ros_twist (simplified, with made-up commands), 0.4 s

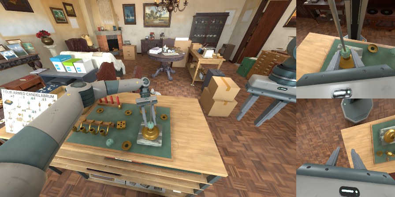R 417 -378 1148, 0 0 -100, 49 87 0, 46. L 526 4 960, -69 -20 -70, -28 96 0, 42. Base. Camera 142 2 1446, 80 3 -60, 4 -100 0

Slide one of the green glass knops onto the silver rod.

right_twist: {linear: {x: 0.000, y: 0.000, z: 0.000}, angular: {x: 0.00, y: 0.00, z: 0.00}}
right_gripper: {position: 0.046}
left_twist: {linear: {x: 0.001, y: 0.000, z: 0.000}, angular: {x: 0.00, y: 0.01, z: 0.00}}
left_gripper: {position: 0.054}
cmd_vel: {linear: {x: 0.000, y: 0.000}, angular: {z: 0.000}}
